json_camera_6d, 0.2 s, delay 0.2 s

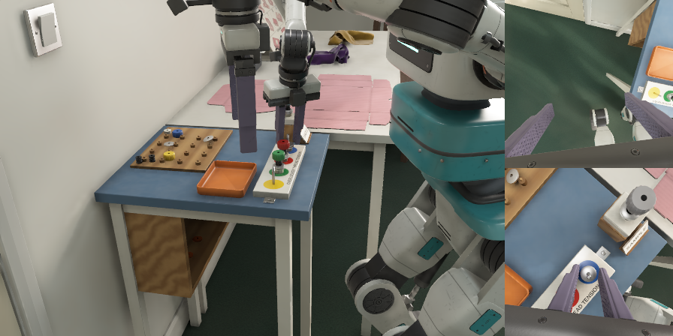R 91 -73 1288, -2 79 61, 95 -18 27, 34. L -14 -66 810, 4 89 45, -12 -44 89, 128. Base. Camera 561, -4 -89 -45
{"right": {"position": [0.091, -0.073, 1.288], "rotation": [-0.324, -0.582, 0.746, 0.946, -0.181, 0.270], "gripper": 0.034}, "left": {"position": [-0.014, -0.066, 0.810], "rotation": [-0.992, 0.093, -0.088, -0.120, -0.440, 0.890], "gripper": 0.128}, "base": [0.000, 0.000, 0.000]}

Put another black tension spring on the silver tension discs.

{"right": {"position": [0.084, -0.100, 1.274], "rotation": [-0.332, -0.579, 0.744, 0.943, -0.184, 0.278], "gripper": 0.034}, "left": {"position": [-0.014, -0.066, 0.810], "rotation": [-0.992, 0.093, -0.088, -0.120, -0.440, 0.890], "gripper": 0.128}, "base": [0.000, 0.000, 0.000]}
